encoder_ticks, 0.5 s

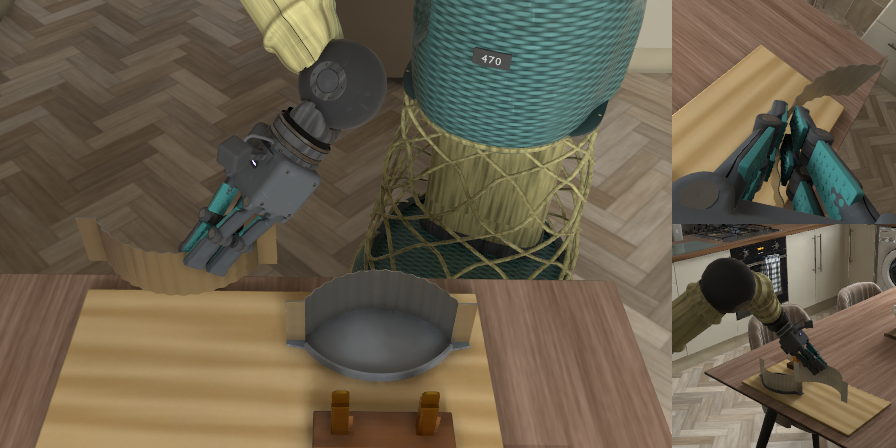R joints 133 27 46 114 79 78 122, 765 -179 155, 50 -46 -74, -68 -73 0, 7. Torso joints 456. Camera 1210 146 710, -67 -27 -69, -38 92 2
3566,2358,2571,3347,2951,2932,3437,7,456

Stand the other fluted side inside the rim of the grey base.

3545,2234,2634,3294,3013,2964,3499,0,456
